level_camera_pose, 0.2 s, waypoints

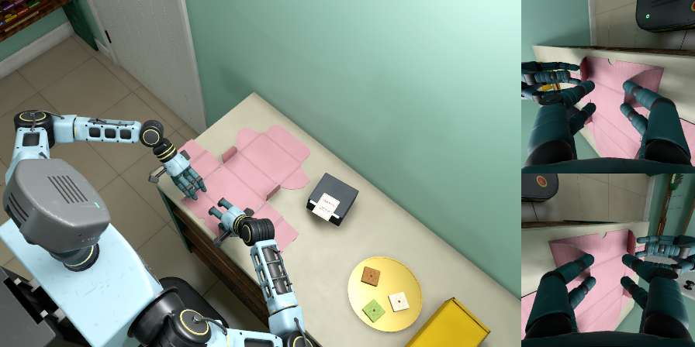R -111 1194 483, -50 71 50, -51 -70 49, 36, tips 18 -26 131, 19 26 131, -19 26 131, -19 -26 131. L -196 1195 565, 50 71 -49, -51 70 50, 37, tips 18 27 132, 19 -26 131, -19 -26 131, -19 26 131. Base. Camera 1270, 0 89 46, 100 -1 0
R472799371450571550449430549036t500500500i500500500m500500500r500500500 L451799391550571451449570550037t500500500i500500500m500500500r500500500 B500500500

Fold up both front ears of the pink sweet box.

R474793368450572549448430550037t500501500i500500499m500500499 L449793393550572452449569551037
